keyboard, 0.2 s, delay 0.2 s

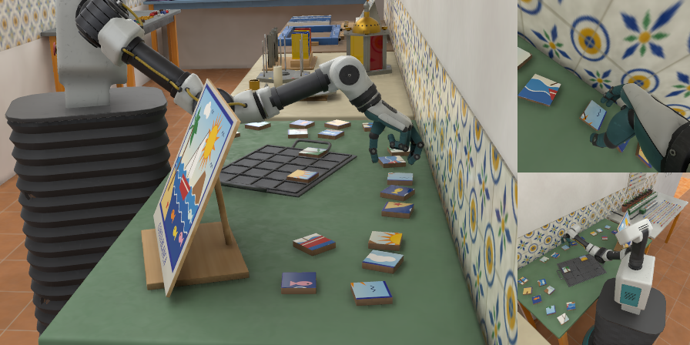R 284 483 1569, -1 100 2, 99 1 -13, 64, tips 15 7 124, 24 86 125, 6 86 125, -10 40 66, -21 39 60. Base. Camera 1341, -1 31 95, 100 4 0

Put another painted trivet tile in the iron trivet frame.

> d1 f1
